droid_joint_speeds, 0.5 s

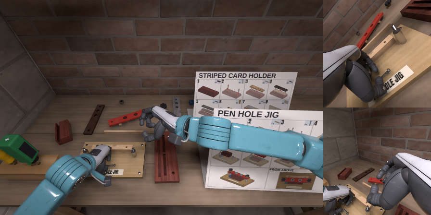R joints 60 35 -76 125 24 -45 93, 398 64 1072, -6 73 -68, 94 28 21, 10, tips 17 29 106, 18 65 108, 7 44 75. L joints -4 29 -21 130 4 -78 34, 370 210 887, 2 0 -100, -100 1 -2, 6, tips 17 -32 106, 18 -62 108, 6 -43 74. Torso joints 383. Base. Head 0 45. Camera 126 0 1442, 71 0 -70, 0 -100 0

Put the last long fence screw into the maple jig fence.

[0.00, 0.00, 0.00, 0.00, 0.00, 0.00, 0.00, 0.90, 0.000, 0.000, 0.000, 0.000, 0.000, 0.000, 0.000, 0.000, 0.000, -0.07, 0.00, -0.01, -0.02, -0.10, 0.13, 0.03, 0.94, 0.000, 0.000, 0.000, 0.000, 0.000, 0.000, 0.000, 0.000, 0.000, 0.000, 0.000, 0.000, 0.000, 0.00, 0.00]
